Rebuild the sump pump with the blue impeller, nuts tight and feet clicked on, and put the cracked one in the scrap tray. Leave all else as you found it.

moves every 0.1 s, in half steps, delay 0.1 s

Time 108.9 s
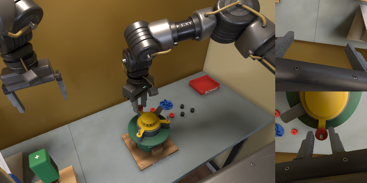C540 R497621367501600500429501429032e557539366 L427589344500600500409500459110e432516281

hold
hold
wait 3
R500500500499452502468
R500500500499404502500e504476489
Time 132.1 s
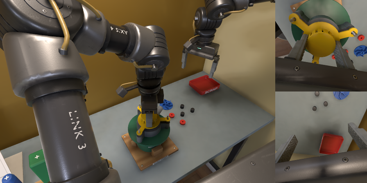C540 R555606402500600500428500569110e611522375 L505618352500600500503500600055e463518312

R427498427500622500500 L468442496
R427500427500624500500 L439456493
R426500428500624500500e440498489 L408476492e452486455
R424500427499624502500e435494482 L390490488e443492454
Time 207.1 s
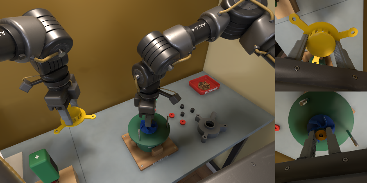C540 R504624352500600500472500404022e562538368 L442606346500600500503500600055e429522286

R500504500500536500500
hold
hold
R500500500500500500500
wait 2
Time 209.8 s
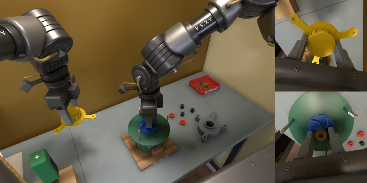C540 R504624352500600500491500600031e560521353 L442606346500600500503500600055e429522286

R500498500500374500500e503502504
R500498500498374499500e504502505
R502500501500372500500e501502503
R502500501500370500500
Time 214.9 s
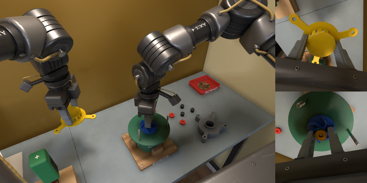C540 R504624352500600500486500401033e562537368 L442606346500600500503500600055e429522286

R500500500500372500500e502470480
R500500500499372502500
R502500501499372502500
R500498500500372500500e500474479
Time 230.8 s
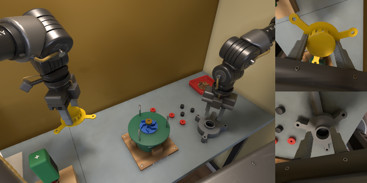C540 R571641371500600500585500447045e624545387 L442606346500600500503500600055e429522286

R493514487500500500540
R492522486502502501536
R493540487
R496556491500500500500
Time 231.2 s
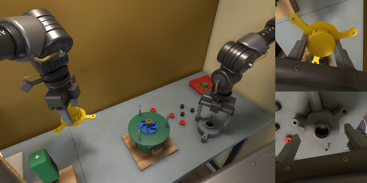C540 R570644369500600500585500447095e620547388 L442606346500600500503500600055e429522286

R497558496
R498550499
R500528500
hold
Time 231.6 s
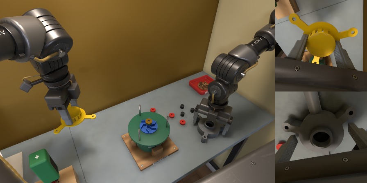C540 R569655368500600500585500447110e617556391 L442606346500600500503500600055e429522286

R500500500
hold
R500500500
R500500500500500500460
R500500500500500500460
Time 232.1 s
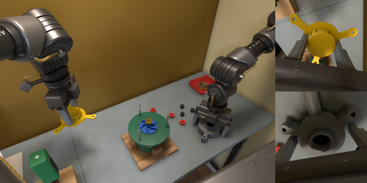C540 R569656368500600500585500447110e616557392 L442606346500600500503500600055e429522286

R500500500500500500460
R501500498500500500460
R501500498500500500460
R500500500500500500490
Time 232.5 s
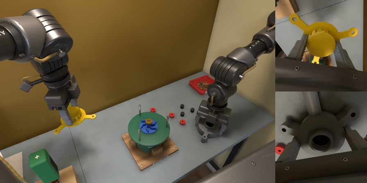C540 R569656368500600500585500447087e616557392 L442606346500600500503500600055e429522286

R500480500500500500490
R500446500500500500490e511450485
R500412500e521422475
R500390500e529410466
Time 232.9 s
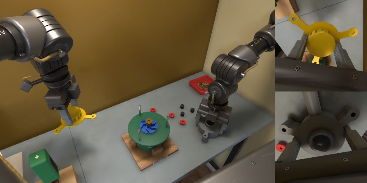C540 R569652368500600500585500447087e617554391 L442606346500600500503500600055e429522286

R501382498e534412460
R500380500e536418456
R500380500e535422453
R498382499e530428450
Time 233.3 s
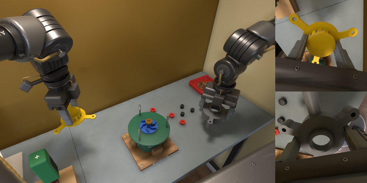C540 R569630368500600500585500447087e624536383 L442606346500600500503500600055e429522286

R482390495e510432453
R454404488e477440459
R425432483e437452474
R401462476e406468484
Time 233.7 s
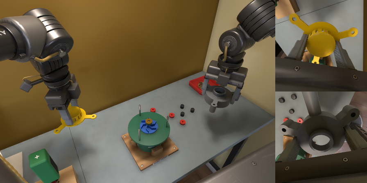C540 R566608367500600500585500447087e626523374 L442606346500600500503500600055e429522286

R388488474e390482491
R383498471e382492489
R385500472e387496485
R385500472e388500478
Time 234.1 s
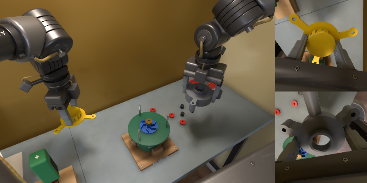C540 R545603362501600500585499447087e605518371 L442606346500600500503500600055e429522286

R385500472e389504472
R387500473e393506465
R388506471e395510462
R389514472e396518460
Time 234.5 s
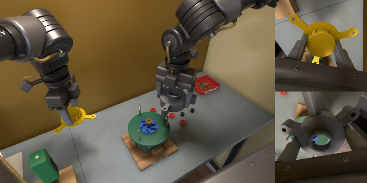C540 R522603357501600500585499447087e583518366 L442606346500600500503500600055e429522286

R413530479502498501500e417526472
R449548489e447534493
R483548497e474530509
R499526502499500502500e494516510
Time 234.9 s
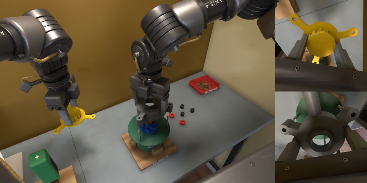C540 R505609352501600500585500448087e566523360 L442606346500600500503500600055e429522286

R503506502
hold
hold
R500500500
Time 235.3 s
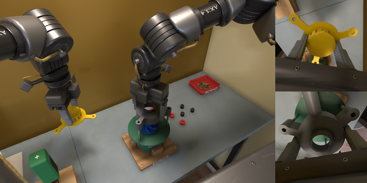C540 R505612352500600500585500448087e565525362 L442606346500600500503500600055e429522286

R500504500
R500508500
R501512498
R500512500
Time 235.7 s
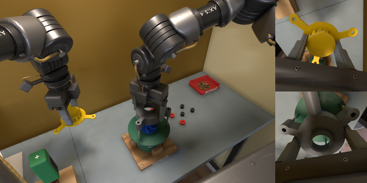C540 R504613352500600500585500448087e565526362 L442606346500600500503500600055e429522286

R500510500
R502510501
R503510499
R502510501
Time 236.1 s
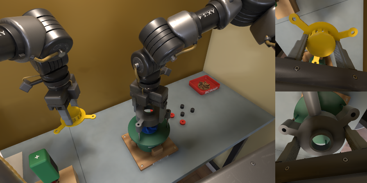C540 R504616352500600500585500448087e564527363 L442606346500600500503500600055e429522286

R500510500
R500510500
R501510498
R500510500
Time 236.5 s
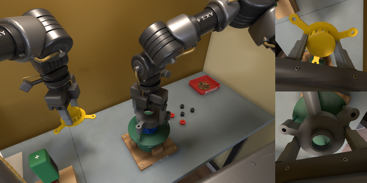C540 R504618352500600500585500448087e564529363 L442606346500600500503500600055e429522286

R500510500
R500510500
R500510500
R500510500
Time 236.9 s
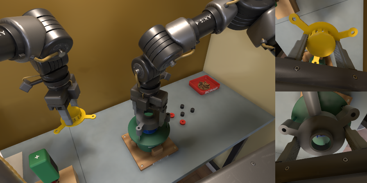C540 R504620352500600500585500448087e563530364 L442606346500600500503500600055e429522286

R500510500
R501510498
hold
hold
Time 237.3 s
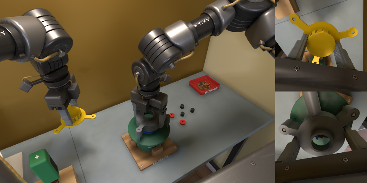C540 R504622352500600500585500448087e563531365 L442606346500600500503500600055e429522286

hold
R500514500
R500530500
R500538500
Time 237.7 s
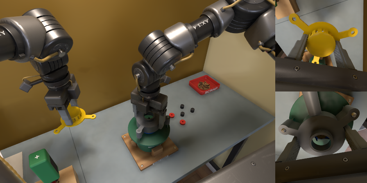C540 R504624352500600500585500448087e562532365 L442606346500600500503500600055e429522286

R500530500
R501518498
hold
hold
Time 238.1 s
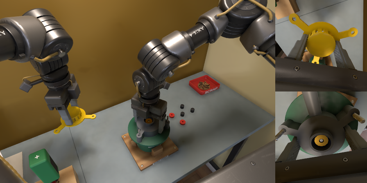C540 R504629352500600500585500448087e561536367 L442606346500600500503500600055e429522286

hold
R500502500500500500517
hold
hold
hold
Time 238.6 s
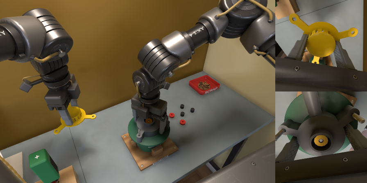C540 R504630352500600500585500448101e561536367 L442606346500600500503500600055e429522286

R500494500
R502462501
R502426501e517448478
R502398501e525432468
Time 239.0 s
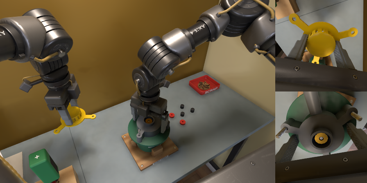C540 R504625353500600500585500448104e561535366 L442606346500600500503500600055e429522286

R507392504e530432467 L505496498
R530416528 L530490503
R558452556 L561482507
R580482577 L590484512
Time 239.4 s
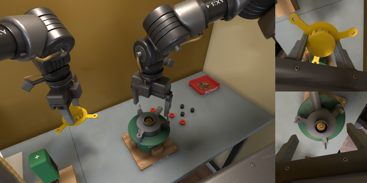C540 R508607355500600500585500448104e568523361 L445605346500600500503500600055e429522286

R587496586 L607492514
R586500583 L612498513e544488541
R585500582 L613500511e550488542
R583500581 L611500510e553488544
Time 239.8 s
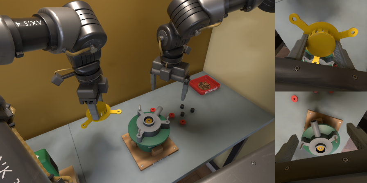C540 R524606372500600500585500448104e584521369 L466603349500600500503500600055e436519293

R585500582 L613500511
R586500583e572498515 L612498513
R586500583 L610502512
R585498582 L606512512
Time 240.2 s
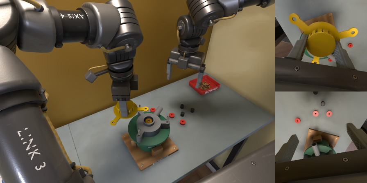C540 R541606388500600499585500448104e600522374 L488603351500600500503500600055e448517301

R581498580 L595524510
R571500570 L563542506
R555500554 L529550502e516524529
R529500530 L504538500
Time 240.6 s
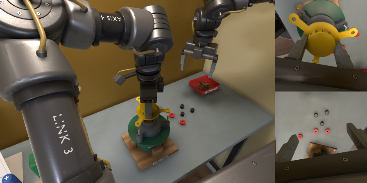C540 R557606403499600499585500448104e612523376 L504609352500600500503500600055e459519311

L498514499
hold
hold
hold
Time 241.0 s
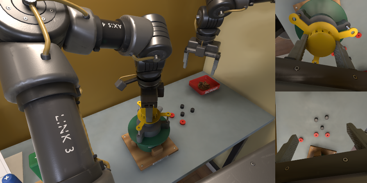C540 R559606405500600500585500448104e614524376 L504612352500600500503500600055e459521313

L499502502
L497508501
L498512499
L500512500
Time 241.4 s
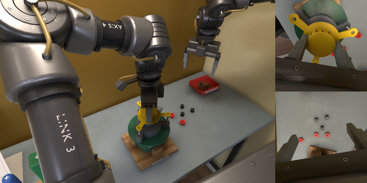C540 R559606405500600500585500448104e614524376 L504614352500600500503500600055e459522313

L500510500
L500512500
L500512500
L500512500
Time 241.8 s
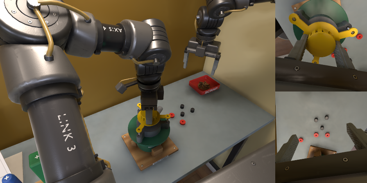C540 R559606405500600500585500448104e614524376 L504616352500600500503500600055e459523314

L500510500
L501512498
L501512498
L500512500
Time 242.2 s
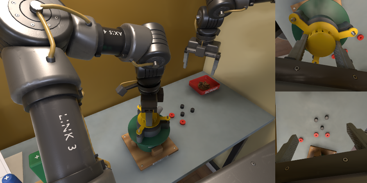C540 R559606405500600500585500448104e614524376 L504618352500600500503500600055e458525316

L500510500
L500512500
L500512500
L500512500
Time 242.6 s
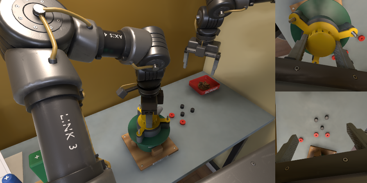C540 R559606405500600500585500448104e614524376 L504621353500600500503500600055e458526317

L500510500
hold
hold
L500500500
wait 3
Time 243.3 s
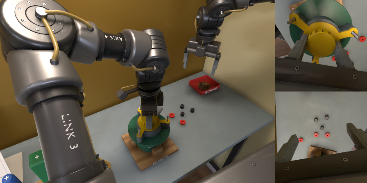C540 R559606405500600500585500448104e614524376 L504622353500600500503500600055e458527317

R500500500500500500460 L500500500500500500519
R500500500500500500460
R500500500500500500460
R500500500500500500460
R501498498500500500460
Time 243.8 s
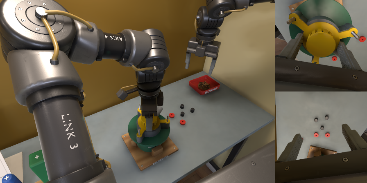C540 R559606405500600500585500448079e614524376 L504622353500600500503500600074e458528317

R501498498500500500473
hold
R500500500
L500492500
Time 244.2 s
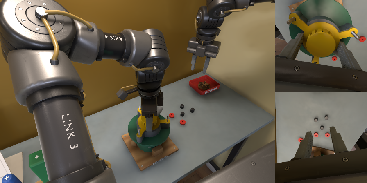C540 R559606405500600500585500448038e614524376 L505622353500600500503500600074e458528317

L500462500
R496506495500494500500 L498426499
R483526477500472500500 L501398498
R470548456500448500500 L499388497
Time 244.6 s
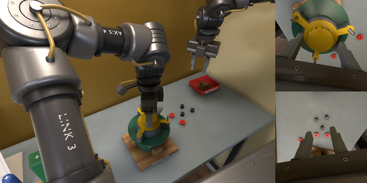C540 R559606405500600500586500449038e614524376 L504615353500600500503500600074e458524315

R458566440500428500500 L499384497e523436447
R450576433502418501500 L490392494e521438443
R450578430500416500500 L462422474
R451580431500416500500 L429456451
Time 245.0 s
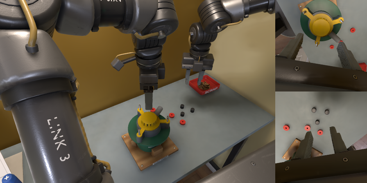C540 R552618395500600500599500490038e609527378 L504593352500600500503500600074e462512304

R455586438500418500500e440534512 L406486435
R460592448500424500500e438540513 L399498434
R476590466500438500500e450544515 L402500433
R489576482499454502500 L404498434
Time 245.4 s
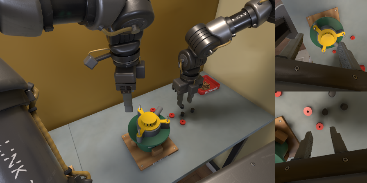C540 R543635383501600500590499544038e597534381 L488588341501600500503500600074e448509291

R498546495499474502500 L405500433
L404500434
L403500432e448512413
L403500432e463502403
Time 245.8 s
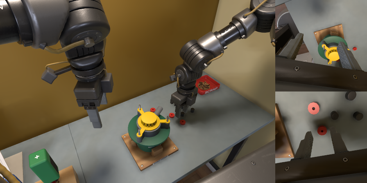C540 R541646380500600500578500563038e592540383 L469587329501600500503500600074e433512275

L405500433e469504404
L407498436e467516415
L420500446e471522433
L436500459
